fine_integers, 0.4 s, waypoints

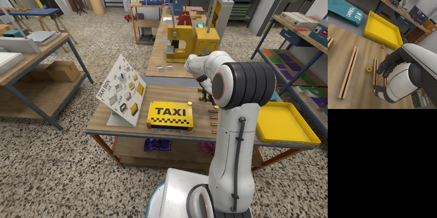R 630 -14 100, 3 -6 -100, -19 -98 6, 33, tips 21 39 177, 34 94 178, 9 94 178, -14 58 93, -30 55 85. Base. Head 11 51. Camera 17 172 708, 62 13 -78, 20 -98 0
63034,-1446,9983,30668,-3000,538,3348,2079,3924,17672,3371,9385,17841,892,9417,17776,-1400,5752,9332,-3043,5542,8462,0,0,0,2002,8874

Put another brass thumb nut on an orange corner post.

64954,-7754,6414,30633,3230,674,3299,2058,3940,17673,3417,9330,17792,893,9401,17780,-1402,5749,9306,-3008,5552,8484,-6,22,4,1995,8873
